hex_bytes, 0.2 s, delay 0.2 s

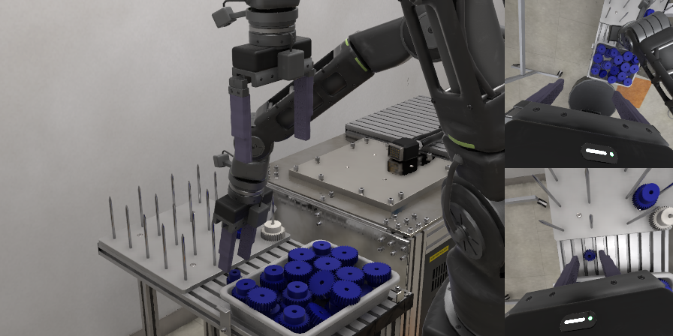R -49 653 1126, -17 98 14, 62 0 78, 46. L 22 346 925, 0 100 0, 72 0 70, 110. Camera 714, -1 39 92, 100 2 0

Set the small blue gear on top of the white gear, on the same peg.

7E180487E80080080095D800800800800800800000
